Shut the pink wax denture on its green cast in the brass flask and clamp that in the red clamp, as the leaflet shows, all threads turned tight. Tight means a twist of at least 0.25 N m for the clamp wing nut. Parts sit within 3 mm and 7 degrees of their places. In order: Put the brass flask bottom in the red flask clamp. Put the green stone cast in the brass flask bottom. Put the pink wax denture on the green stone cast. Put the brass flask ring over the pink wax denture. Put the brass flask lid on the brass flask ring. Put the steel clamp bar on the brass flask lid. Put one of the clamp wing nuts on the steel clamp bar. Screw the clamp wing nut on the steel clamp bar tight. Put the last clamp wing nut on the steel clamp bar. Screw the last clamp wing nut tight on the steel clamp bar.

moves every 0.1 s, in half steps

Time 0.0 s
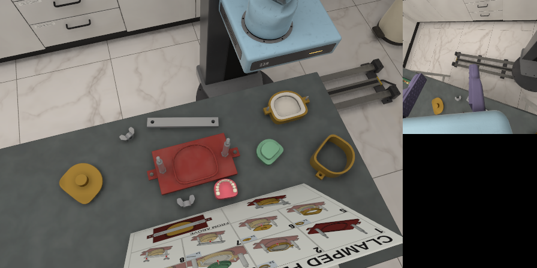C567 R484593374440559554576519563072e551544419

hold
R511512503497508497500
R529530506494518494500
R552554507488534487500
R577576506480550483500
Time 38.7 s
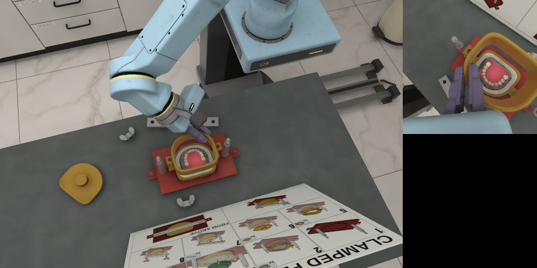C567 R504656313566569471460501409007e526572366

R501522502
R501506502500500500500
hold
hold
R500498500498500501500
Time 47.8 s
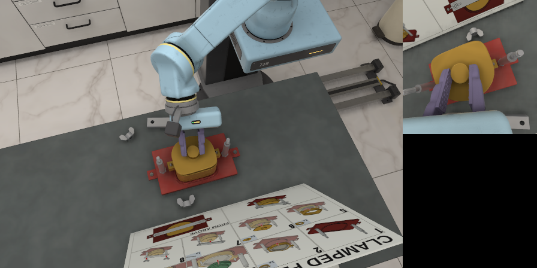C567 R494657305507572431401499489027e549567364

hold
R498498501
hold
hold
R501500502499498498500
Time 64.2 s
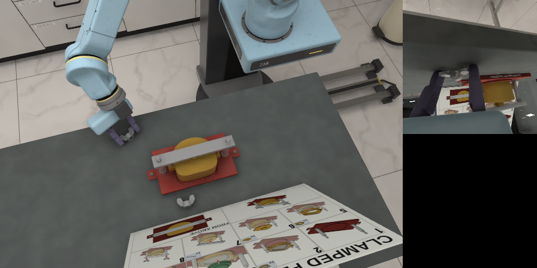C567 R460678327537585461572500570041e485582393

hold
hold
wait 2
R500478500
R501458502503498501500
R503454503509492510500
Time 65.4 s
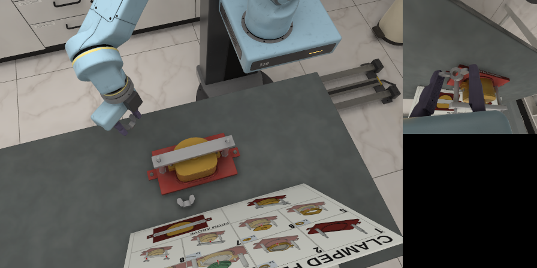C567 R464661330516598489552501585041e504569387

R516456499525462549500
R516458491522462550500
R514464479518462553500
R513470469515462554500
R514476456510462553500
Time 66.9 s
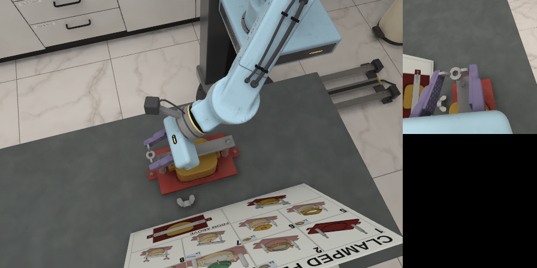C567 R474646305419553476471500596041e551564368

R500500500
hold
R503502501
R506504500
R508504500
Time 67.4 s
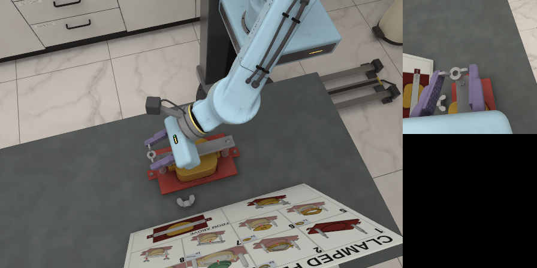C567 R475646305419553476471500596041e552564368

R511506501
R511506501
R510506499
R506508500
R502510499
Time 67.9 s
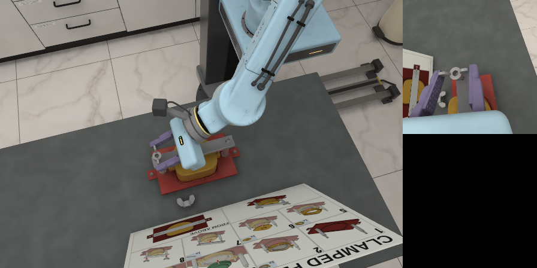C567 R477648305419553476471500596041e553565367

R500510500
R500510500
R500506500
R500504500
R500506500
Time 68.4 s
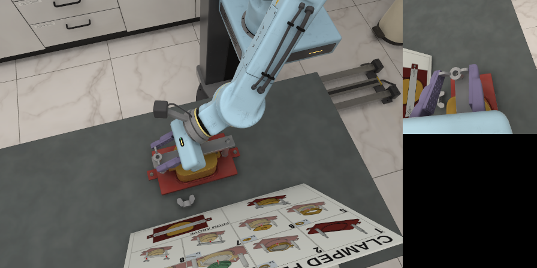C567 R477650305419553476471500596041e553566366

R500500500500500500500
hold
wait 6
R500502500
hold
R500504500
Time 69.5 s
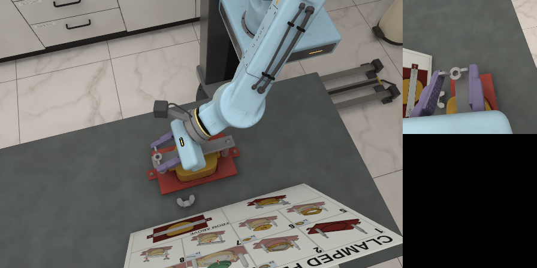C567 R477650305419553475471500596041e553566366

hold
hold
R500502500
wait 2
R502504499
hold
R499502498
hold
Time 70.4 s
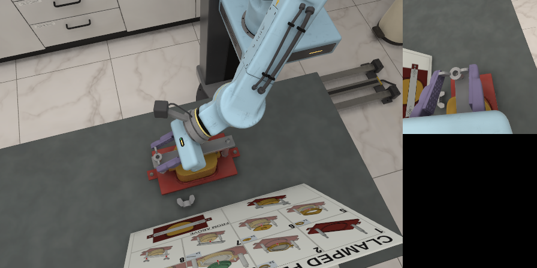C567 R477650305419553476471500596041e553566366

R497504499
hold
R497502503
hold
R499502504
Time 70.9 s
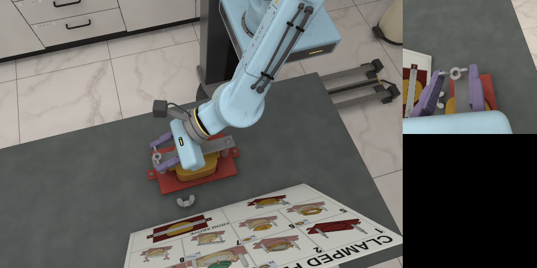C567 R477650305419553475471500596041e553566366

R501502502
R500502500
R497502499
R499502498
R500502500
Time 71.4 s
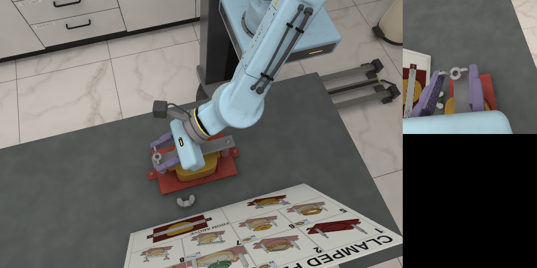C567 R477651305419553476471500596041e553566366

R500504500
hold
R500502500
R500502500
R500504500502500499500
R500504500
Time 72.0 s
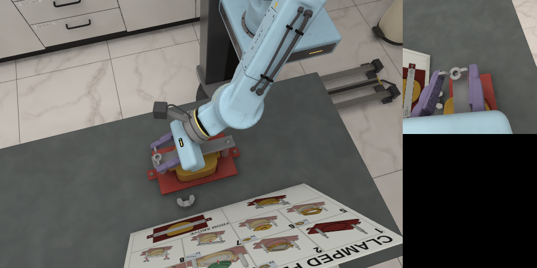C567 R477652305419553476471500596041e553566365

hold
R500502500
R500504500
hold
R499502498
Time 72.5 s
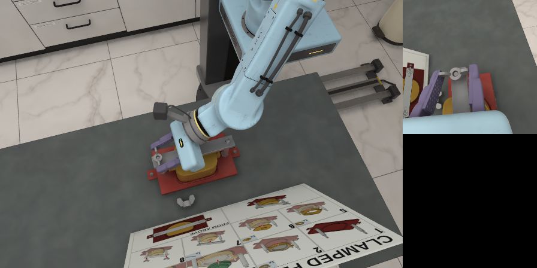C567 R477652306419553476471500596041e553567365

R499504498
R500504500
R500506500
hold
R500504500
hold
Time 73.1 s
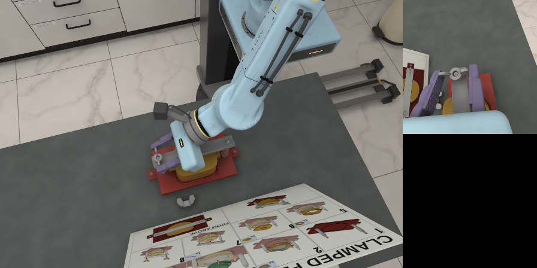C567 R477652305419553476471500596041e553567365

R500504500500500500500
hold
R500500500
hold
hold
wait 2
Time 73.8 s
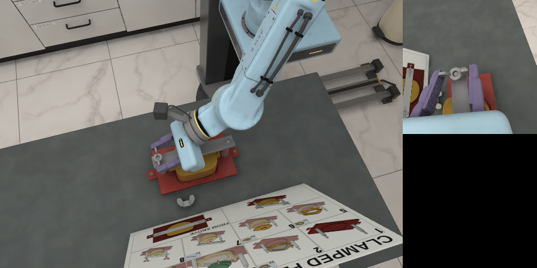C567 R477652305419553476471500596041e553567365

R500500500500500500515
hold
hold
hold
R500500500501500496504
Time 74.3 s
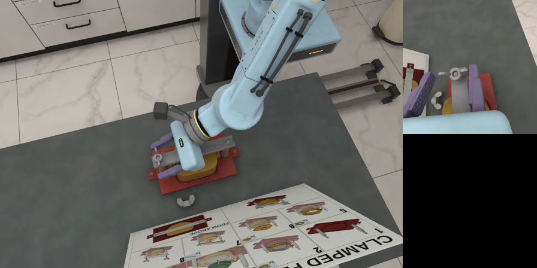C567 R477652306419553476472500596056e553567365

R502500508505500482500
R504498513511500467500
R510496512511500461500e441472545
R517498507512500459500e433478546
R522498504514500456500e432488538
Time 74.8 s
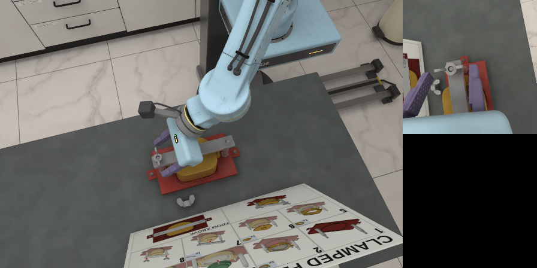C567 R479652308434572480472500596060e542561374

R528500496515500454500e435498526
R530502489514500452500e435508514
R530506480515500447500e431522500
R526506469516500443500e418540485
R515508466515500447500e421552474
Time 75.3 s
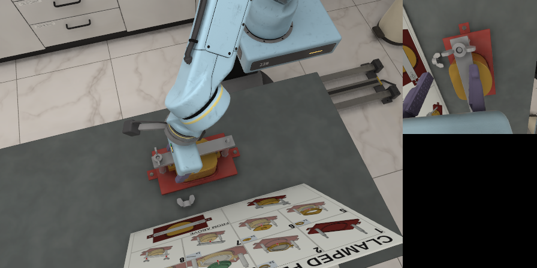C567 R486652303478597493471500596060e523565376

R503508470514500456500
R500506479510500470500
hold
hold
R500500500500502500500
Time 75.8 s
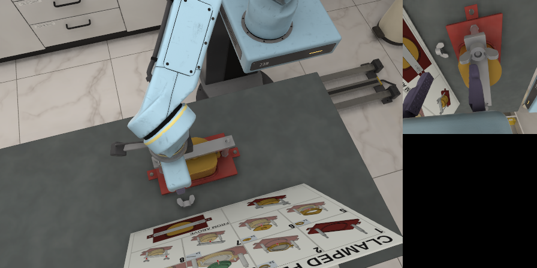C567 R487653299500600500471500596060e514573371

hold
hold
hold
R495496489500506500500
R487494477500512500500
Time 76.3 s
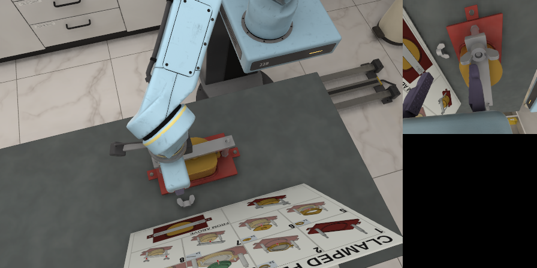C567 R486653298500600500473500596060e514574370

R471496473500516500500
R454498481500518500500
R449500503500520500500
R451500525500520500500
R472500546500520500500
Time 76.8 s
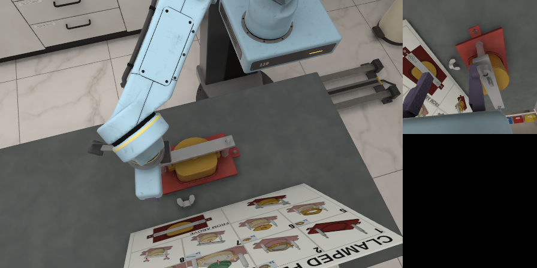C567 R476652297501600500490500600060e510579368

R498500555501520502500
R527500546501520502500
R548500525500520500500
R553500496502520499500
R543500470500520500500
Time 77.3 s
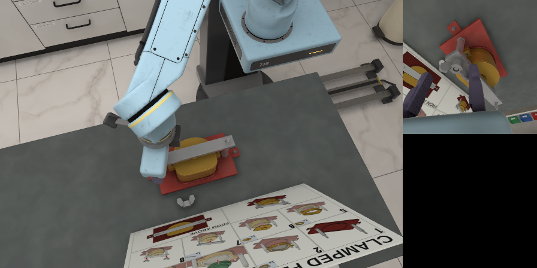C567 R483652305500600500509500600060e515571373

R516502451500520500500
R490500449500520500500
R465500461500520500500
R450500482500520500500
R449500512500520500500
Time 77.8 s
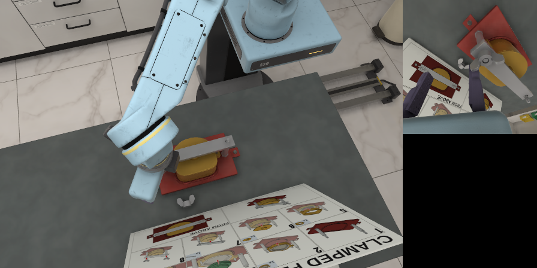C567 R479653294500600500528500596060e514579365

R459500536500520500500
R482500551501520502500
R508500554501520502500
R535498539500520500500
R548498519500520500500
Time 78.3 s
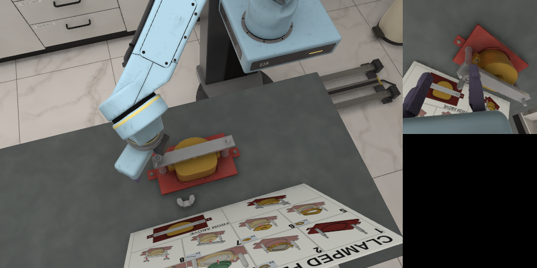C567 R477653305500600500547500589060e515572372

R548500485500518500500
R539500463502520499500
R512500450502520499500
R485500450500520500500
R459502469500520500500
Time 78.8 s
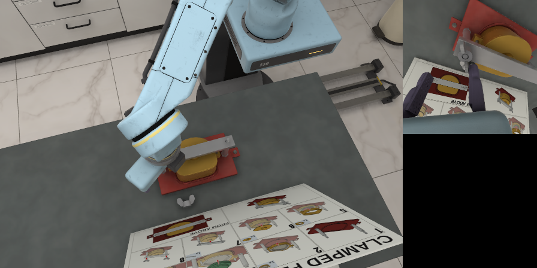C567 R483652296500600500562500578060e518576366

R447502491500520500500
R450500520498520501500
R463500543498520501500
R491500553501520502500
R517500549500520500500
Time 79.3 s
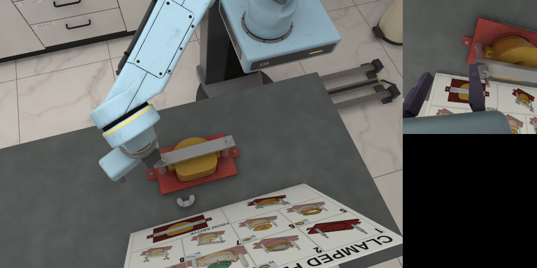C567 R474653302500600500576500565060e515575368

R543498531500520500500
R553498509502520499500
R547500477502520499500
R531500457500518500500
R503500449500518500500
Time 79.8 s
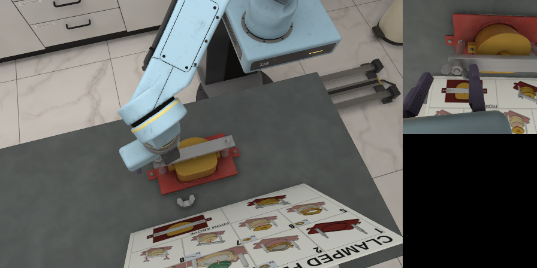C567 R484652301500600500587500549060e522572368

R476502455500520500500
R452502475500520500500
R446500500500520500500
R454500529500520500500
R471502549500520500500
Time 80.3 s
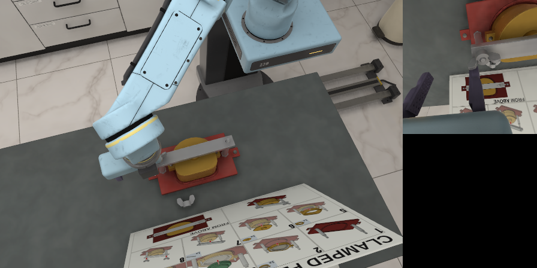C567 R475653297500600500595500532060e517578364

R500500554501522502500
R525500547501520502500
R549498523500520500500
R552500501500518500500
R540500479500516500500
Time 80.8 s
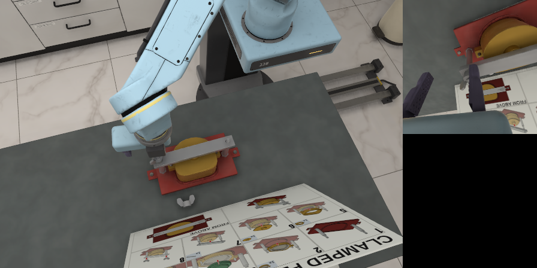C567 R481653306500600500599500513060e523570369

R522500468502514499500
R509500476
R503500491500502500500
hold
hold
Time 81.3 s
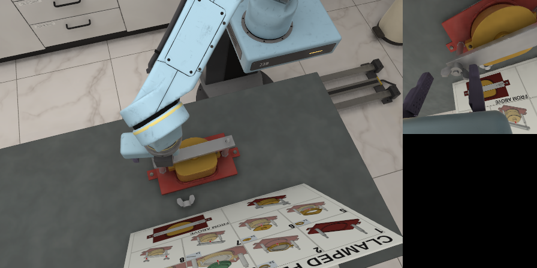C567 R484652301500600500600500507060e525572366

hold
hold
R495500497500516500462
R492500496500532500500
R489500493500538500500
R487500491500540500500
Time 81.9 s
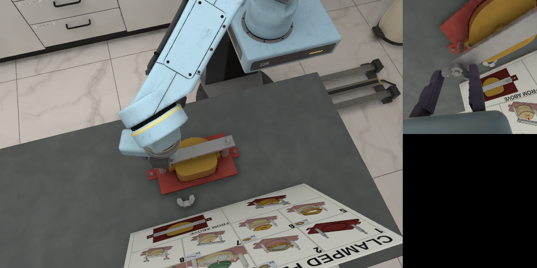C567 R484652300501600500599499488039e526573365

R488500495501540502500
R497500497500540500500
R501498496500538500500
R499500496500540500500
R501500496500540500500
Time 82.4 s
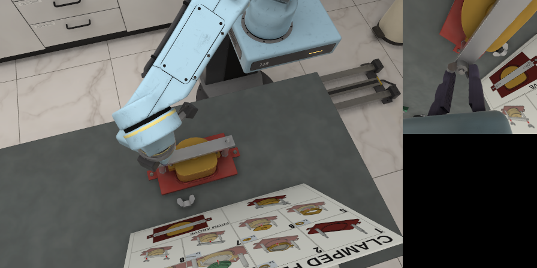C567 R482652299500600500590500456022e527574362

R499500498500540500500
R499500498500538500500
R499500498500538500500
R499500498502540499500
R499500498502538499500
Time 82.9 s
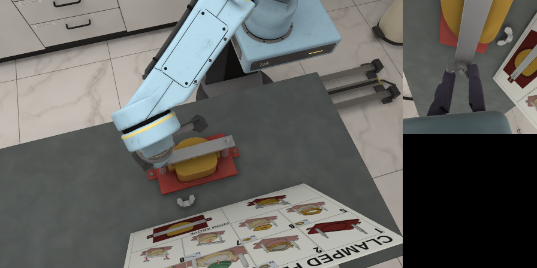C567 R481652298500600500566500425023e529576360

R500500500500530500497
R502500499500520500500
R503500501499518498500
R503500501499516498500
R500500500500498500500
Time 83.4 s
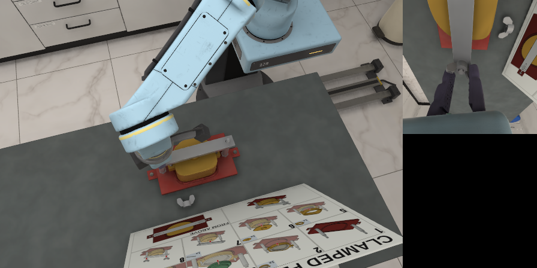C567 R481652298500600500551500414023e530577359

hold
R502500499500500500496
R502500499500502500509
R502500499500500500490
R502500499500500500510
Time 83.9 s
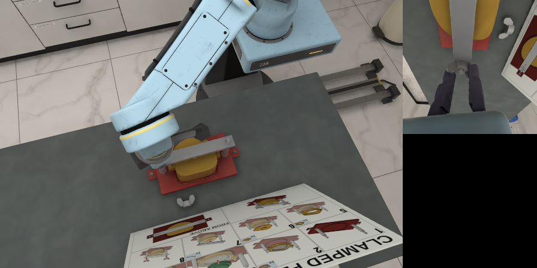C567 R481652298499600500554501416023e530577359

R502500499500502500504
hold
hold
R498498501
R498480501500494500500
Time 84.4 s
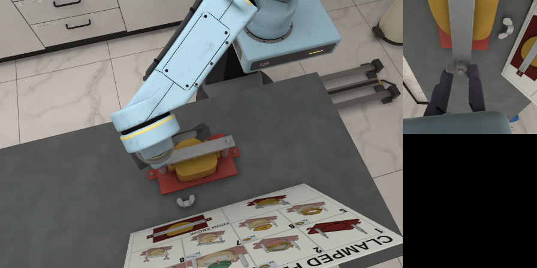C567 R481652298499600500554501416027e530576359

R500458500500486500495
R503442497
R508438491500500500500
R514446479500510500500
R524464468499518498500
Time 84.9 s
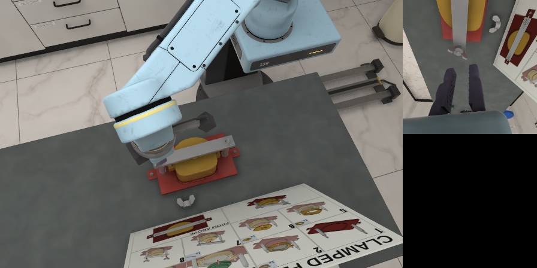C567 R483637295499600500554500416022e531574361

R527502460499522498500
R529544460500524500500
R531582457500526500500
R534606454500526500500
R531612457500524500500
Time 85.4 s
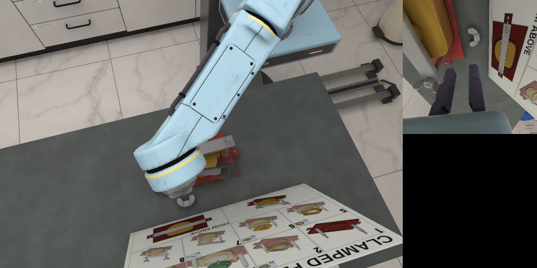C567 R492656283500600500533500406022e535584351

R525600465500520500500
R516576478500514500500
R510554486500508500500
R505526494
hold
